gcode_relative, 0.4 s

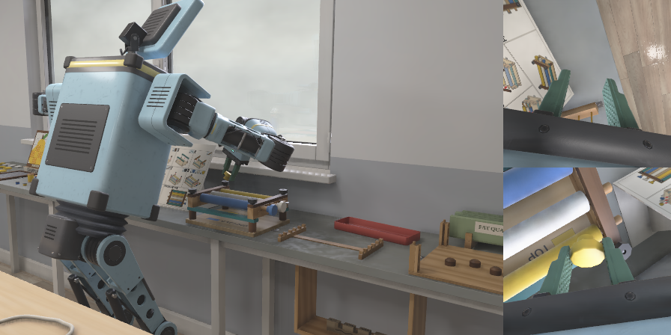R 473 -82 932, -1 40 -92, 19 90 39, 38. L 334 361 978, 1 1 -100, -83 56 0, 42. Base. Camera -1028 -1316 1274, 79 59 -16, 60 -80 1

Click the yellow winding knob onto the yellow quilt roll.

T1 G91 G1 X5.3 Y-111.2 Z-4.9 A9.1 B20.2 C-16.9 S0.3
